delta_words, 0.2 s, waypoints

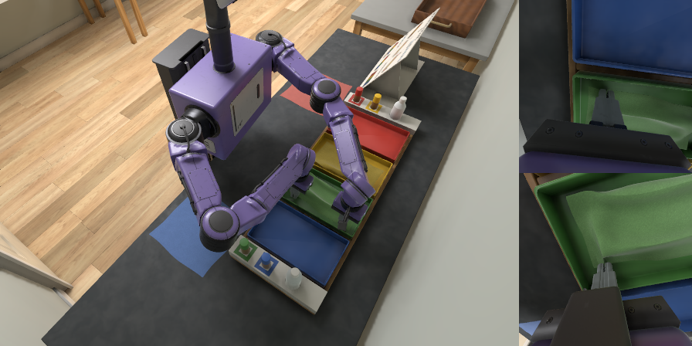R 104 959 557, 0 100 0, 79 1 -61, 1. L 257 957 449, 0 100 0, -79 0 61, 2. Base. Camera 1800, -2 83 56, 100 3 0

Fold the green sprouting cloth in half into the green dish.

R left 3 down 1 near 3 tipnear 1 close 1 L down 1 near 2 tipaway 0 open 3 B501500500
